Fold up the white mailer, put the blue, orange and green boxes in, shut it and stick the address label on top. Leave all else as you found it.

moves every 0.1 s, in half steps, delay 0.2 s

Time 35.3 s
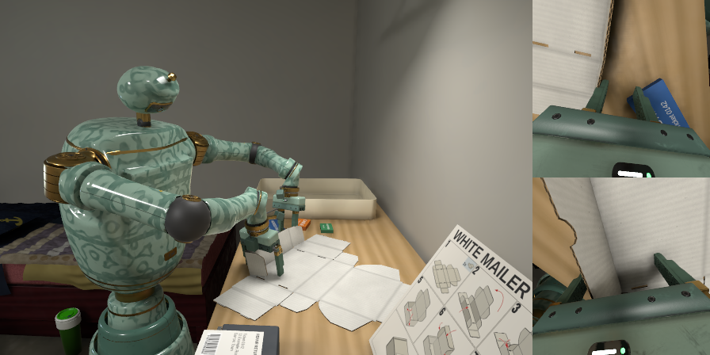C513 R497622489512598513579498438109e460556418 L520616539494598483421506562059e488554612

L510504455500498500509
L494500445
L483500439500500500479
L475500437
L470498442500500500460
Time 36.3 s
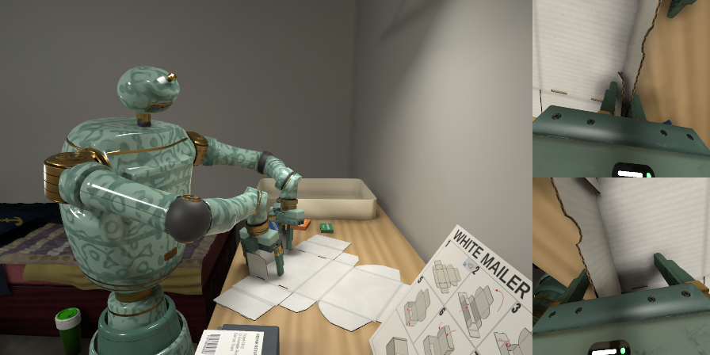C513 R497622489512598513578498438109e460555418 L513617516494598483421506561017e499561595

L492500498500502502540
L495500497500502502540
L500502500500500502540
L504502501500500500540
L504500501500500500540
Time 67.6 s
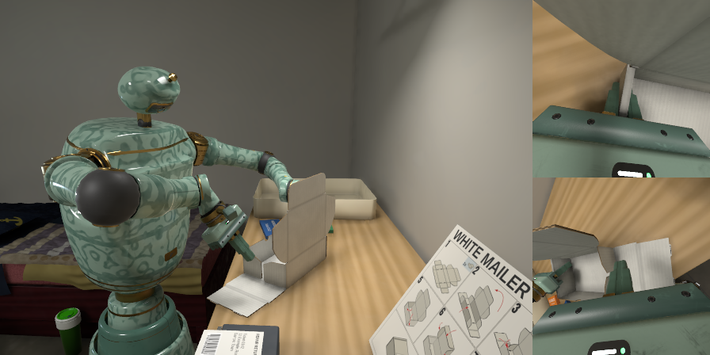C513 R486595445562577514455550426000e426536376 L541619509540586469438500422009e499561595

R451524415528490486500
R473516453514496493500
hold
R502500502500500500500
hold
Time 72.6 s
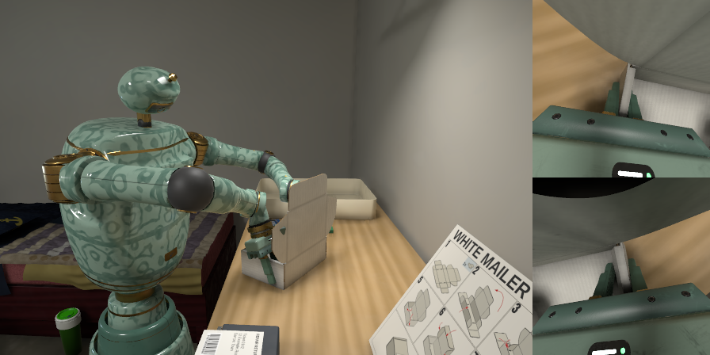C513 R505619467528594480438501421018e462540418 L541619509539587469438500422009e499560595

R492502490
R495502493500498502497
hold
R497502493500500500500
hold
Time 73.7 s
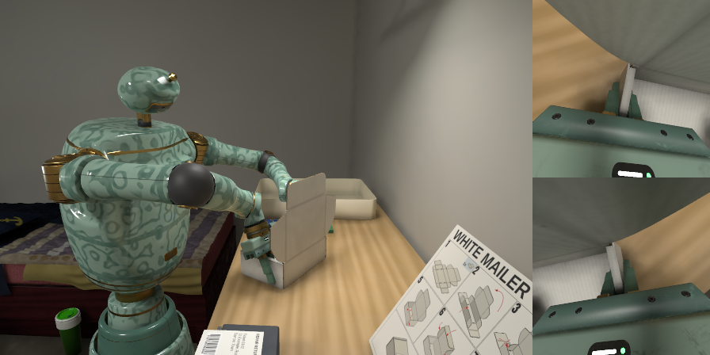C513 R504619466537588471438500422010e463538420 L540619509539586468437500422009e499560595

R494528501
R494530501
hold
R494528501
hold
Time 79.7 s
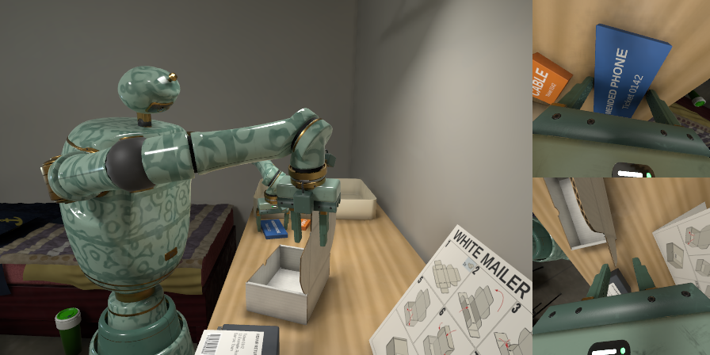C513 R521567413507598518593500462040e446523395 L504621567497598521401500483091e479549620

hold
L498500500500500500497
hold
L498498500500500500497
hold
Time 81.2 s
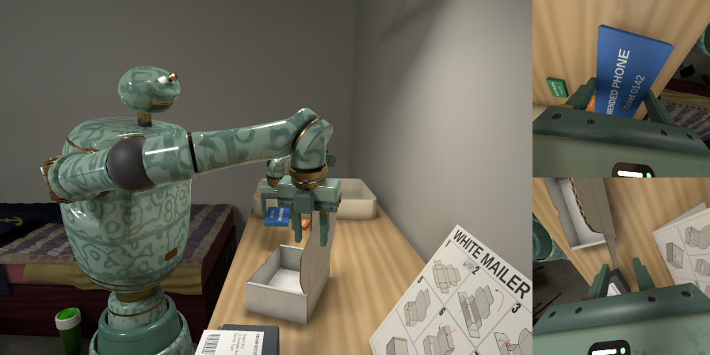C513 R521567413507598518593500462040e446523395 L510597530503598521401500517082e502546594

L528488371498516500500
L528490371498516500500e526506375
L525492370498518500500e514510372
L522494372498518498500e503510374
L513498376498514498500e492510379
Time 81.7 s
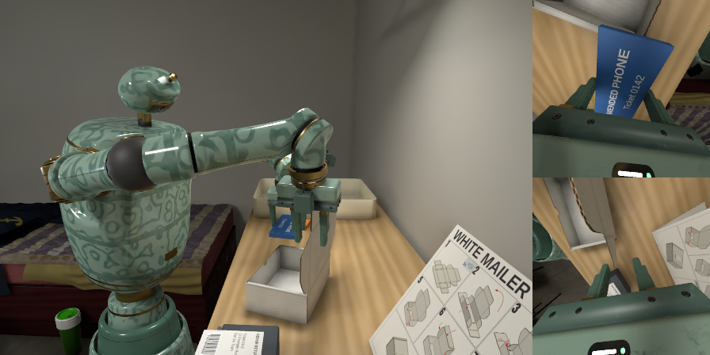C513 R521567413507598518593500462040e446523395 L517595498506598520405499531082e511546559

L498504379498508500500e479512381
L482512379498504500500
L465518380
L466518404
L481510455
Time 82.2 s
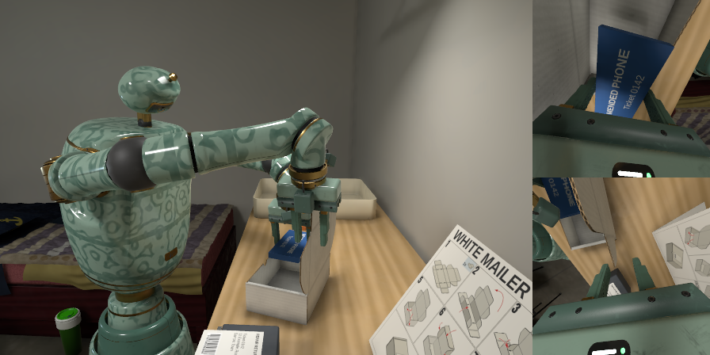C513 R521567413507598518593500462040e446523395 L513597462507598520408499539082e504548525

hold
L501500504
hold
hold
L500546500
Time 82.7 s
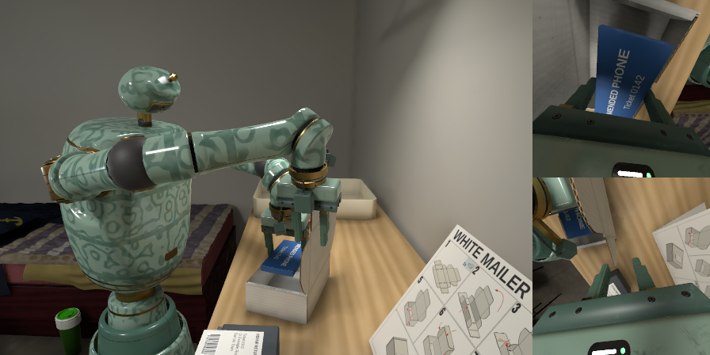C513 R521567413507598518593500462040e446523395 L512598459508598519408500539082e501549520

L502592502
L500594502
L498570502e484554499
L498550502e488540499
L500536502500500498510
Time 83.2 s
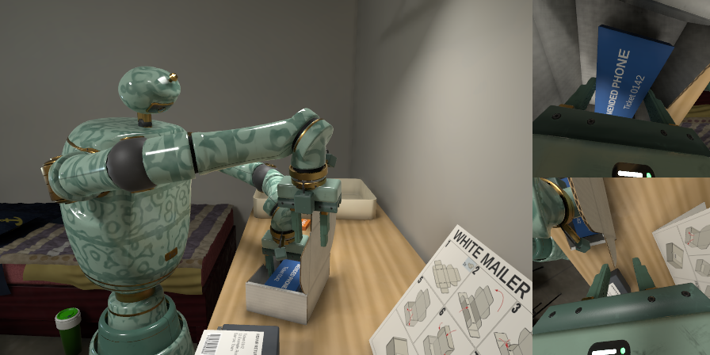C513 R521567413507598518593500462040e446523395 L513616459507598519408499538082e498562520

L500518500
hold
hold
hold
hold
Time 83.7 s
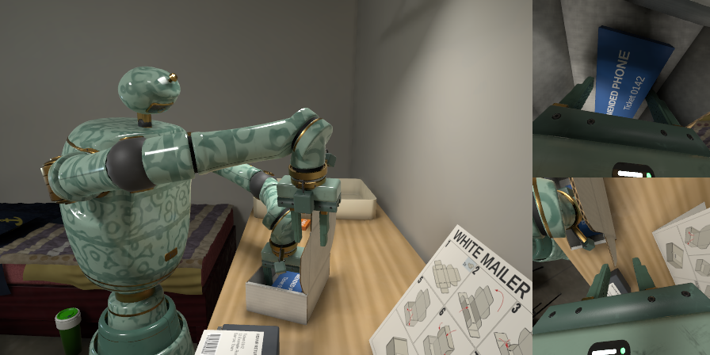C513 R521567413507598518593500462040e446523395 L513621459508598520408500538092e497565519

L500458502
L500418502
L500404500
L502408509498500502500
L512430548486500507500
L522456593473500512500
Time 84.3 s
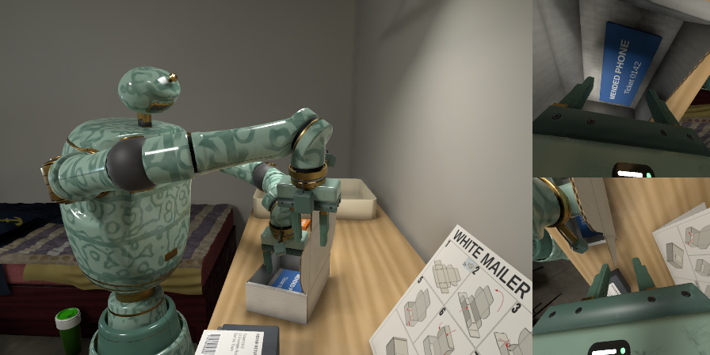C513 R521567413507598518593500462040e446523395 L513605459508598519408500539092e501553521

L523472618466498515500e539530666
L515482620468498513497e517538664
L500492621e501522644
L490500627500498502497e490504627
L483504633506498501500e481494623
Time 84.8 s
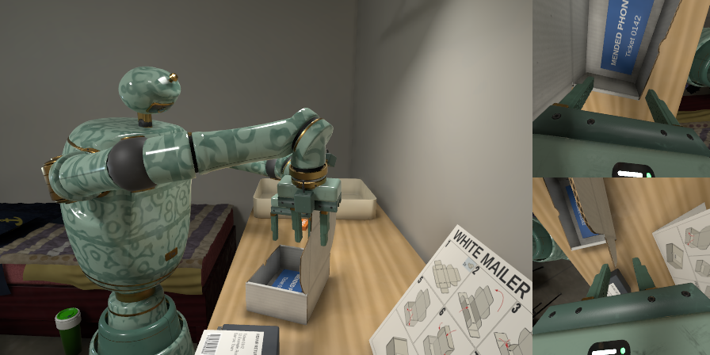C513 R521567413507598518593500462040e446523395 L517595485499600494407501538089e509558561

L479506635506498499497e471492621
L481508633506498499500e460494618
L486510628508498500497
L497514624
L508516621504500501497
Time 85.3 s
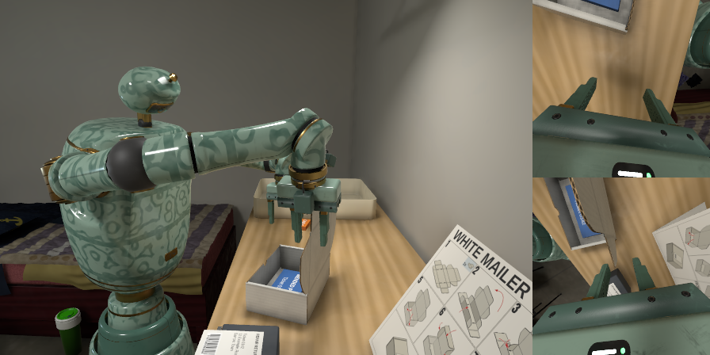C513 R521567413507598518593500462040e446523395 L513596524500600499407501536080e501556594

L522518622
L535522620
L547526619500498500500
L556528619
L564530617
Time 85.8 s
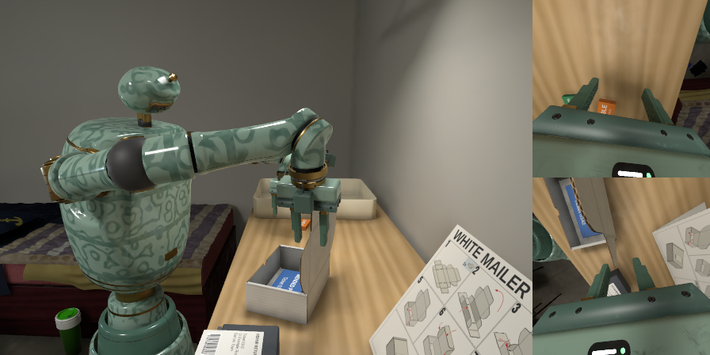C513 R521567413507598518593500462040e446523395 L519601553500600500407500536077e482552617

L565530606
L541520566
L515506524
hold
hold
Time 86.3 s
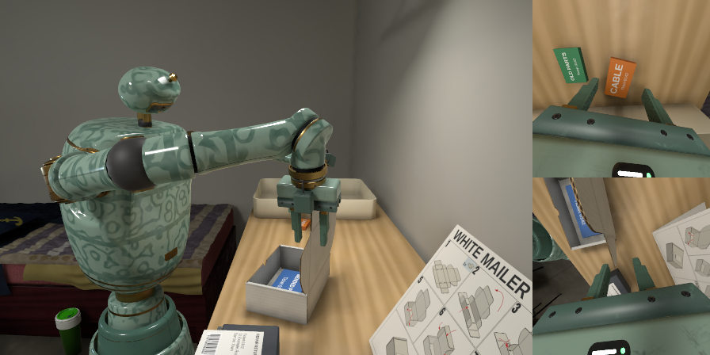C513 R521567413507598518593500462040e446523395 L534608577500600499406500535077e477549622

hold
hold
L500522500
L500544500500502500497
L500552500
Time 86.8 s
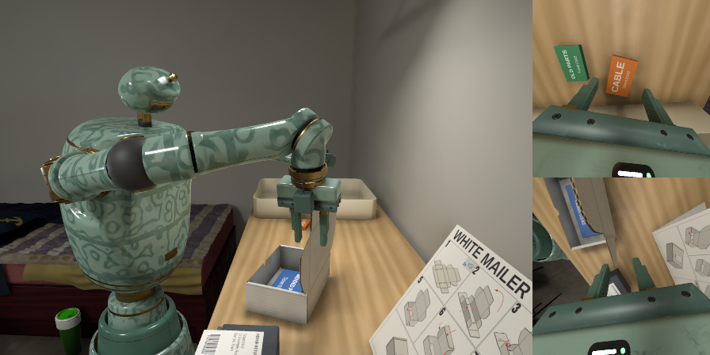C513 R521567413507598518593500462040e446523395 L534611577500600500407500536077e477549622

L500548500500500500497
L498536500500500500497
L498524502500500500497
L500512502500500498497
L500502500500500498497
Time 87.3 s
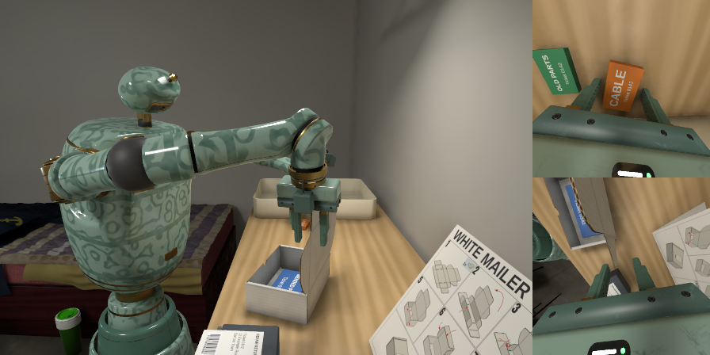C513 R521567413507598518593500462040e446523395 L534621577500600500407500536069e478553621

L498498500500500500497
L500498500500500500497
L500498500500500500497
L500498500500500500497
L498498500500500500497
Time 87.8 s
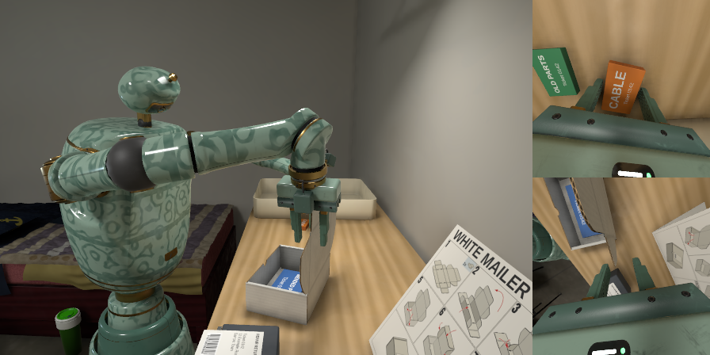C513 R521567413507598518593500462040e446523395 L534622577500600500407500536062e478553621

L498500500500500500497
L498500500500500500497
L500500500500500500497
L500498500500500500497
L500498502500500500497
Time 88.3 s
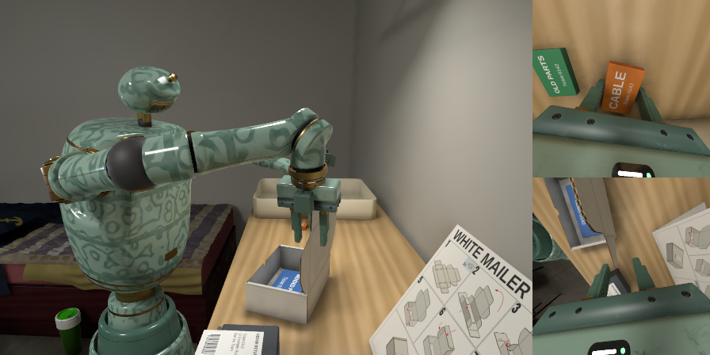C513 R521567413507598518593500462040e446523395 L534622577500600500407500536053e478553621

L498482500500500500497
L499454494
L497426467
L491410422500502500497
L488414387
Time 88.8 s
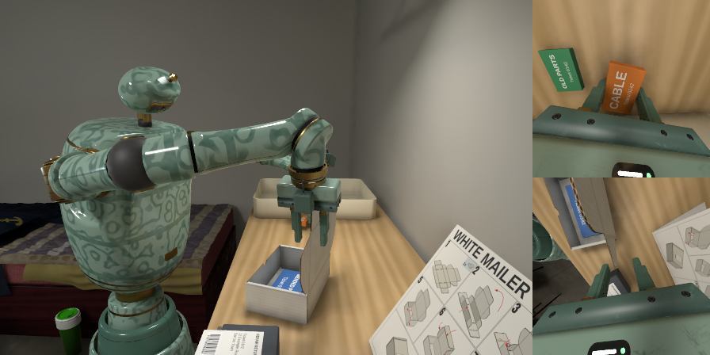C513 R521567413507598518593500462040e446523395 L533610572500600500407500536051e478552620

L486436370
L483458363
L483474365500502500500
L481484365
L479488362
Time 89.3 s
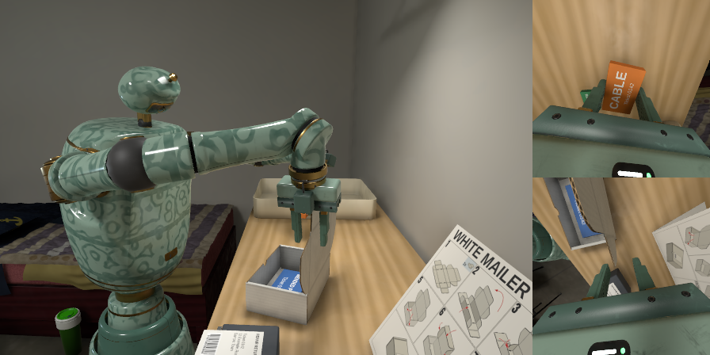C513 R521567413507598518593500462040e446523395 L530598540500600500407500538051e495556603

L478488360
L476490358
L476494359
L474496359498502500500e522500374
L471498361e510502371
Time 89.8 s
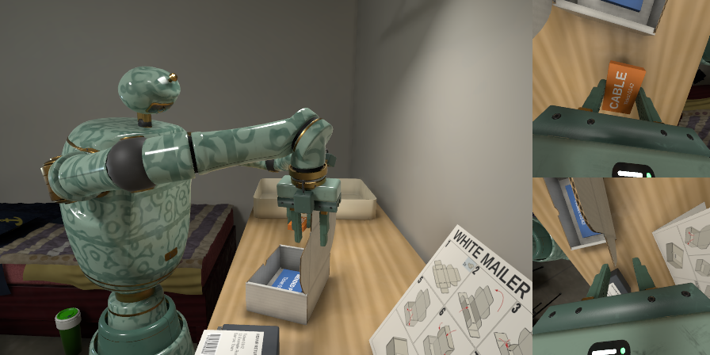C513 R521567413507598518593500462040e446523395 L523595499500600501408500538051e509554571

L467502364e497502372
L464510365e485506374
L462518365e473510373
L471518399e472510404
L486508454
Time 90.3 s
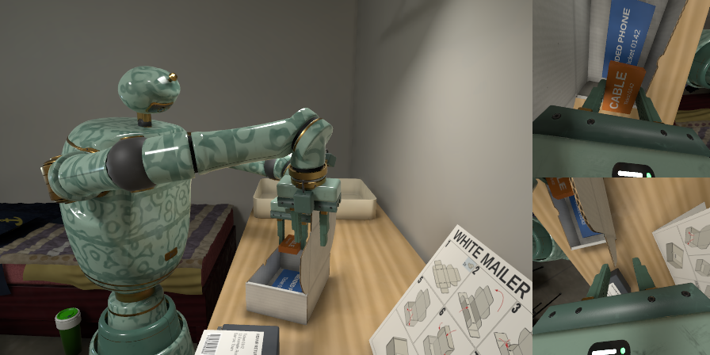C513 R521567413507598518593500462040e446523395 L514597465500600501408499539051e507555535

L496502491
hold
hold
hold
L500540500
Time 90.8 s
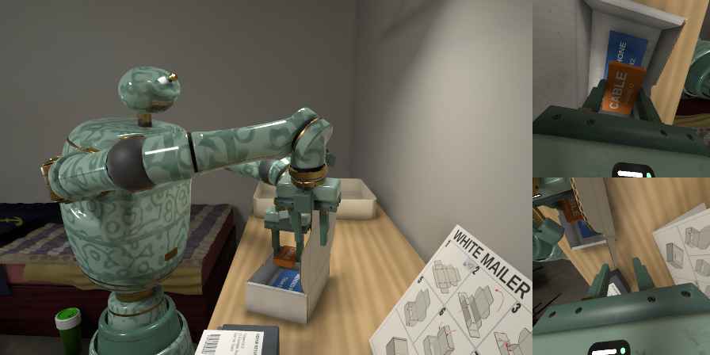C513 R521567413507598518593500462040e446523395 L512598459500600500408500539051e505556529

L500578500
L500578500
L500560500
L498540500
L498526502500500500516
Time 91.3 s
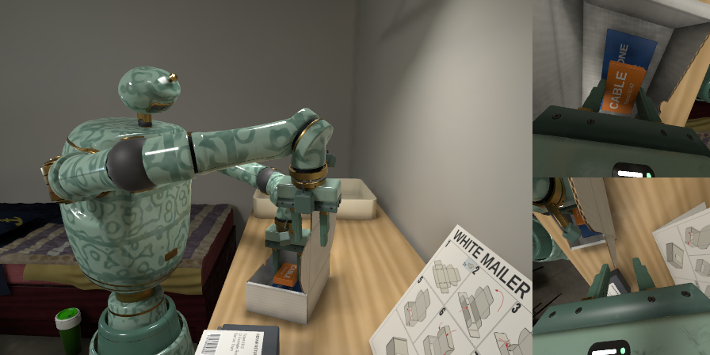C513 R521567413507598518593500462040e446523395 L513614458500600500408500539051e502565530

L498514502
hold
hold
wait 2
L500466500
L500432500
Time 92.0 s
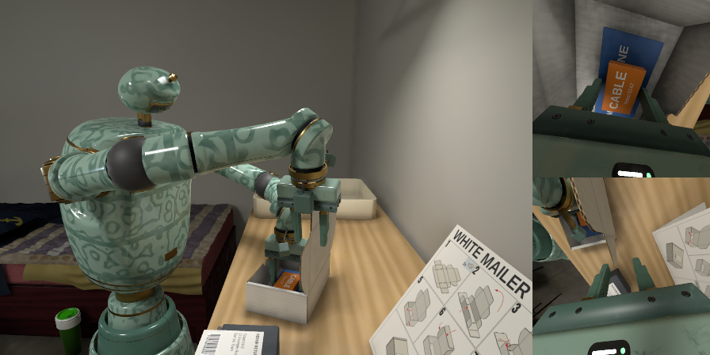C513 R521567413507598518593500462040e446523395 L513618459500600500408500539067e501568530

L500420500
L500424510498494500500
L508438557496470501500
L515454608492444500503e537474619
L524470630489430502500e528484643
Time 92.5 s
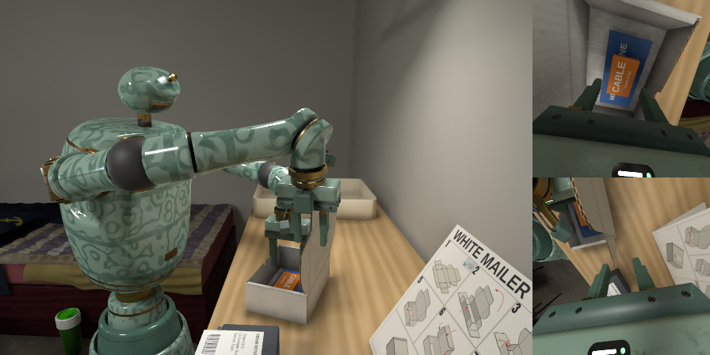C513 R521567413507598518593500462040e446523395 L513599463500600499405501530067e507556535

L531482628489424502509e512486640
L543492622492416500500e498488631
L552500618493410496511
L559506615493408496500
L560508616493408496504
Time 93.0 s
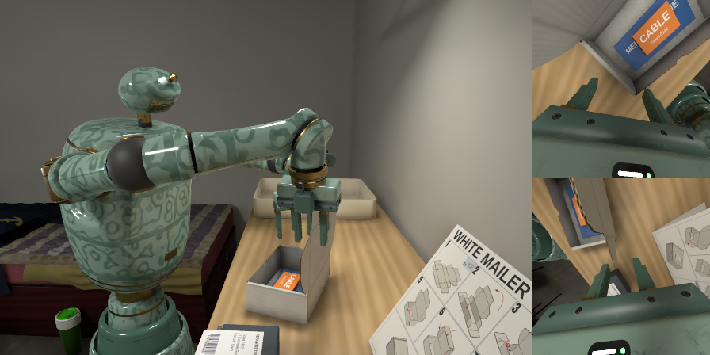C513 R521567413507598518593500462040e446523395 L522595493505599491406501465090e509552572

L560510618495420495500
L556512619497436495500
L551516624497450495500
L548520625499460496500
L547526629500466498500
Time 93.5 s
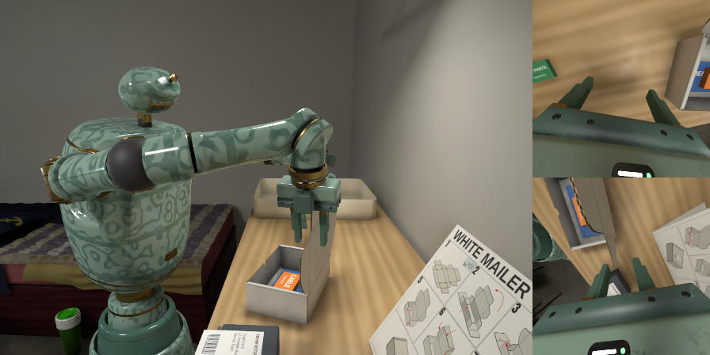C513 R521567413507598518593500462040e446523395 L538598525515599492454500411094e500550598

L547530629498466498500
L545536629499466496500
L540536624501468496500
L524520577500480498500
L509506526
